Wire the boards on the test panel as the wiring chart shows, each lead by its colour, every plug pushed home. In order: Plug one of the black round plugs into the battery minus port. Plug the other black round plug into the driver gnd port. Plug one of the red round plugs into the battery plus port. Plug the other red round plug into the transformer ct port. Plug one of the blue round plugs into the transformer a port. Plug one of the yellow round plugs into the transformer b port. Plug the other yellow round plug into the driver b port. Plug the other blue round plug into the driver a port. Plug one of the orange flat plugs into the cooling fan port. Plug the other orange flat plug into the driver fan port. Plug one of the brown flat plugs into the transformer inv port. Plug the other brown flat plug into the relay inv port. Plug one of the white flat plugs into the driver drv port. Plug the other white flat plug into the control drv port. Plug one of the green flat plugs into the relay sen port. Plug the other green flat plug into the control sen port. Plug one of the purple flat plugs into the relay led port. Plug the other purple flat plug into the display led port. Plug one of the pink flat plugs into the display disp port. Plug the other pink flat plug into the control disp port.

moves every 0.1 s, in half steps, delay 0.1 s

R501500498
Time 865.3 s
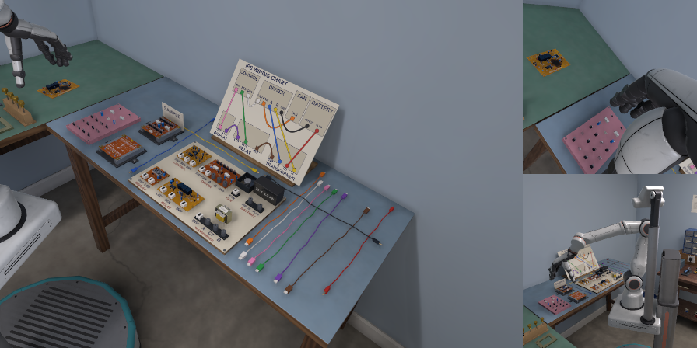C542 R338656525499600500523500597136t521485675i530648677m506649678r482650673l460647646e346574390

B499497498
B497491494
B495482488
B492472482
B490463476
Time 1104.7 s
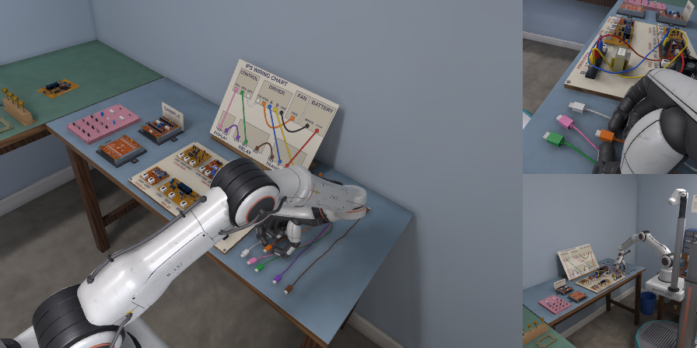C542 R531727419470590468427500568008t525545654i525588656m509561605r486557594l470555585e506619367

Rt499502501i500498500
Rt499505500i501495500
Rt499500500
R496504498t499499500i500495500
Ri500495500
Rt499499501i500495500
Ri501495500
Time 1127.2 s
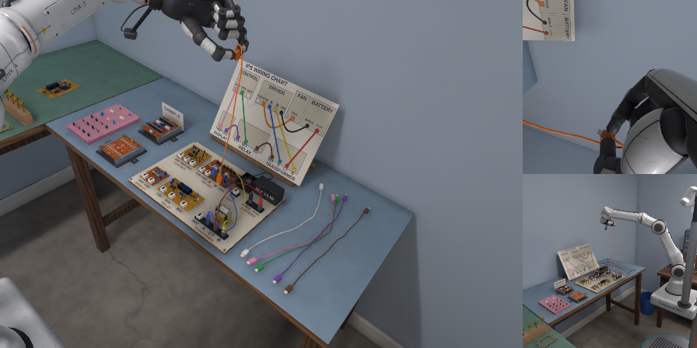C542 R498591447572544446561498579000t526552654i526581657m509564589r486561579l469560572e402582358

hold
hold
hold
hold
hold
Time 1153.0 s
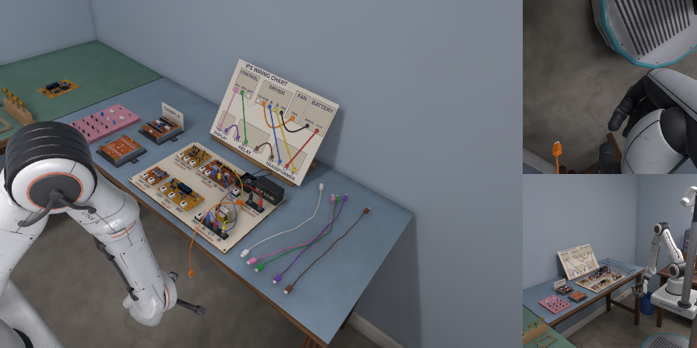C542 R458751397508550586460581457009t524545655i525588657m509562605r486557594l469555584e440592344

R486506501488472479500
R486506501491472479500
R486506501489470480500
R486506501489470480500
R487506503489472480500
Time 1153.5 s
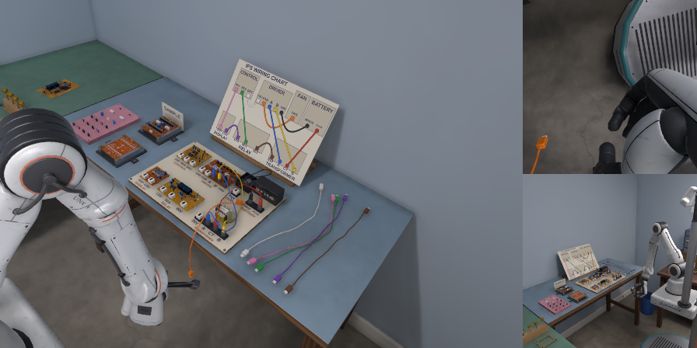C542 R453754397493559581494580441009t524545655i525588657m509562605r486557594l469555584e433589349

R487506503489472480500
R488506504489470480500
R487506503488470482500
R487506503488470482500
R488506504489470483500
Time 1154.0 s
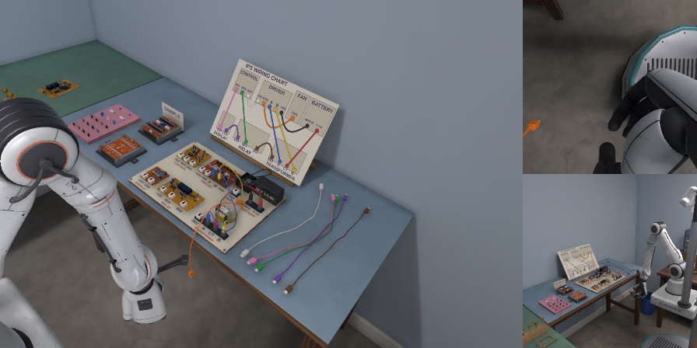C542 R450756398484568571522573435009t524545655i525588657m509562605r486557594l469555584e429589353

R490506503489470483500
R490506503491468482500
R488506504489468483500
R489508506489470483500
R489506506488470482500
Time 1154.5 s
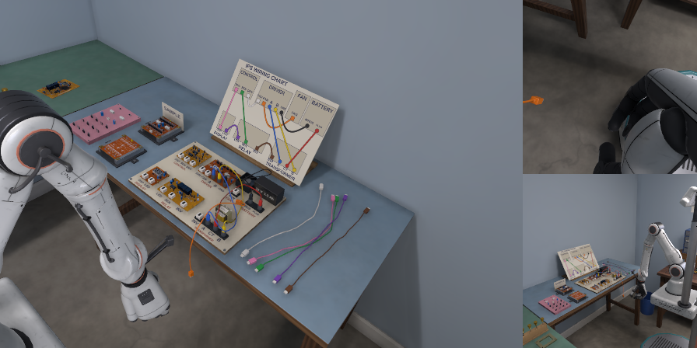C542 R447759398476578558552561440009t524545655i525588657m509562605r486557594l469555584e425589359

R489506506486470483500
R489506506487470484500
R492506509487470484500
R493506511487468484500
R493506511487468484500
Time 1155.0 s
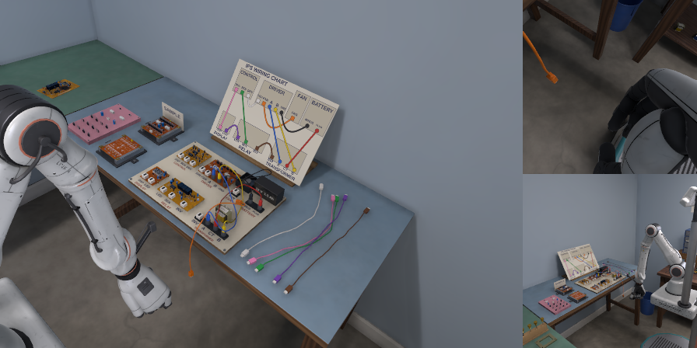C542 R444762399474588540577543453009t524545655i525588657m509562605r486557594l469555584e420591365

R493508511489470483500
R493508511488470482500
R496506511486470483500
R500506513486470483500
R501506514486472483500
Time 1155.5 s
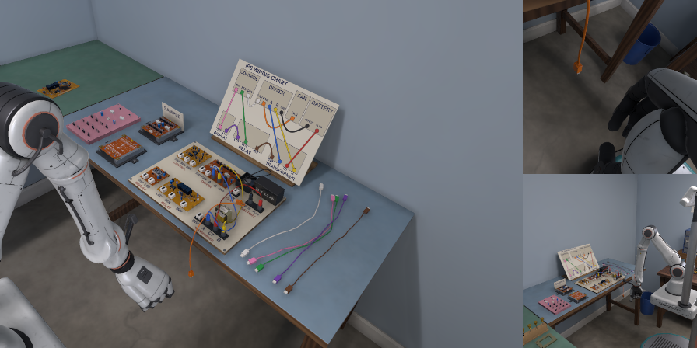C542 R443764402481596519594524476009t524545655i525588657m509562605r486557594l469555584e414595373

R504506515486470483500
R506506513485470481500
R509504514486472480500
R507502512486472480500
R510502512484472480500
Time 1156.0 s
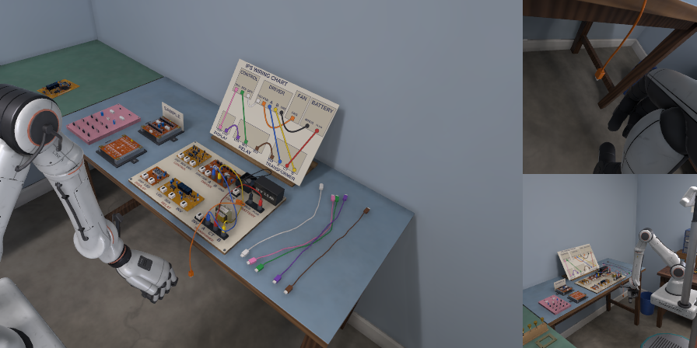C542 R445766404493600502600507499009t524545655i525588657m509562605r486557594l469555584e411598379

R512502511484474480500
R512502511484476480500
R512502511482474478500
R512500511481474480500
R512500508481476480500
